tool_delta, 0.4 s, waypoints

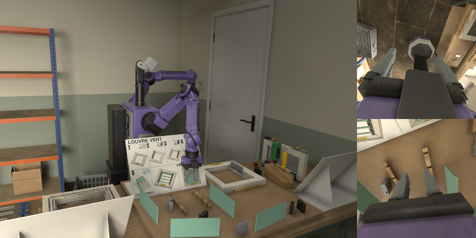R 80 585 1249, 1 100 0, 95 -1 31, 36. L 106 337 2167, 0 100 0, 41 0 -91, 94. Base. Camera 708, 1 22 98, 100 -3 0

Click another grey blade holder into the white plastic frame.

R446393514501500505500 L500499500500500500500 B500500500
